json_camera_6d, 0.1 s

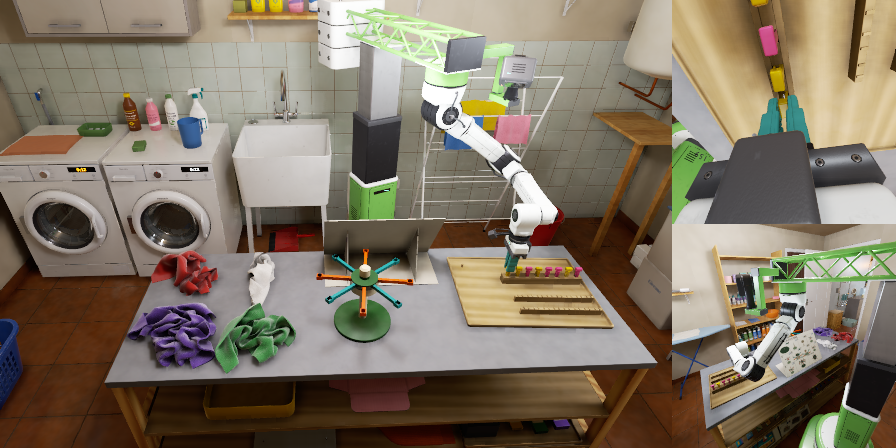R 631 156 1560, -1 83 56, -2 56 -83, 11. Base. Camera 1074, 0 -83 -56
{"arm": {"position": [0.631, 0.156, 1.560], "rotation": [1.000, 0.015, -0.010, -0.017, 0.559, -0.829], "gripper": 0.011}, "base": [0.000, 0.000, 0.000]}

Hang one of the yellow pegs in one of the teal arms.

{"arm": {"position": [0.631, 0.148, 1.555], "rotation": [1.000, 0.015, -0.010, -0.017, 0.559, -0.829], "gripper": 0.000}, "base": [0.000, 0.000, 0.000]}
